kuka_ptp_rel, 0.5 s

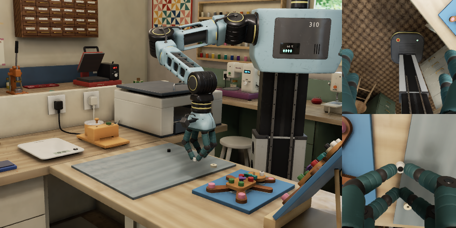R joints 54 75 -78 107 -106 71 -20, 409 -361 83, 0 0 -100, -61 -80 0, 7, tips 18 -10 131, 19 13 131, -19 7 130, -19 -5 130. L joints 110 39 -83 109 -69 103 -16, 395 112 400, 0 0 -100, 0 -100 0, 112, tips 19 66 131, 19 -66 131, -19 -66 131, -19 66 131. Torso joints 853. Base. Camera 1587 -415 455, -98 -3 -21, -3 100 2

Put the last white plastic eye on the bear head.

R: PTP_REL {A1 1.43, A2 -15.41, A3 -3.18, A4 3.88, A5 -7.08, A6 6.08, A7 -9.94}
R: GRIP(0.0)
L: PTP_REL {A1 0.04, A2 0.00, A3 0.03, A4 0.13, A5 0.05, A6 -0.01, A7 0.14}
